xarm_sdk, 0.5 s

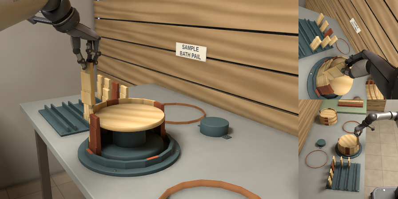R 429 -300 235, 7 2 -100, 99 14 7, 4, tips 13 30 105, 20 47 106, 5 47 106, -8 36 47. Base. Camera 50 -1004 380, 61 73 -29, 77 -64 0
arm.set_servo_cartesian([428.5, -300.1, 235.3, 175.9, -0.3, 98.2])
arm.set_gripper_position(43)
arm.move_thumb(12.7, 30.1, 104.5)
arm.move_index(19.8, 46.9, 105.8)
arm.move_middle(5.2, 46.6, 105.6)
arm.move_ring(-8.2, 36.0, 47.0)
base.move(0.0, 0.0, 0.0)

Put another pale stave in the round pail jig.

arm.set_servo_cartesian([376.5, -401.4, 200.3, 175.7, -0.2, 103.3])
arm.set_gripper_position(0)
arm.move_thumb(13.8, 42.4, 100.3)
arm.move_index(18.5, 40.5, 103.6)
arm.move_middle(4.7, 40.1, 102.6)
arm.move_ring(-8.2, 36.0, 46.9)
